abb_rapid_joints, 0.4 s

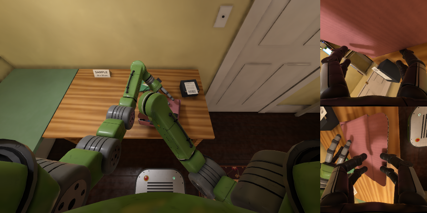R joints -44 -33 80 81 102 148 -12, 406 9 189, 37 -5 -93, -90 22 -37, 29, tips 18 -22 147, 18 23 147, -18 24 146, -18 -24 147. L joints -8 36 20 40 90 -129 -88, 581 -41 105, -24 -64 -73, 79 31 -53, 121, tips 18 68 147, 18 -68 147, -18 -68 147, -18 68 146. Torso joints 707. Base. Head 0 57. Camera 103 0 740, 54 0 -84, 0 -100 0
T_ROB_R: MoveAbsJ [-43.5,-33.5,80.3,80.9,101.7,147.6,-12.3], vmax, fine, tool0;
T_ROB_R: g_MoveTo 29.1;
T_ROB_R: Set_thumb [18.3,-22.2,146.8];
T_ROB_R: Set_index [18.4,22.9,146.9];
T_ROB_R: Set_middle [-18.4,23.8,146.5];
T_ROB_R: Set_ring [-18.4,-23.9,146.7];
T_ROB_L: MoveAbsJ [-8.0,35.6,20.4,40.4,89.6,-129.5,-87.6], vmax, fine, tool0;
T_ROB_L: g_MoveTo 120.8;
T_ROB_L: Set_thumb [18.2,68.4,146.7];
T_ROB_L: Set_index [18.4,-68.4,146.9];
T_ROB_L: Set_middle [-18.4,-68.1,146.8];
T_ROB_L: Set_ring [-18.4,67.9,146.4];
Set_torso [707.3];
Set_base [0.0,0.0,0.0];
Set_head [0.0,57.2];

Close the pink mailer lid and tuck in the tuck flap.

T_ROB_R: MoveAbsJ [-43.9,-36.0,84.1,79.8,101.8,153.2,-13.4], vmax, fine, tool0;
T_ROB_R: g_MoveTo 12.3;
T_ROB_R: Set_thumb [18.3,-13.5,146.8];
T_ROB_R: Set_index [18.4,13.6,146.9];
T_ROB_R: Set_middle [-18.4,16.0,146.5];
T_ROB_R: Set_ring [-18.4,-16.1,146.7];
T_ROB_L: g_MoveTo 120.4;
T_ROB_L: Set_thumb [18.3,68.4,146.8];
T_ROB_L: Set_index [18.4,-68.3,146.9];
T_ROB_L: Set_middle [-18.4,-67.5,147.0];
T_ROB_L: Set_ring [-18.4,67.8,146.4];
Set_base [-0.2,0.0,0.0];
Set_head [0.1,57.2];
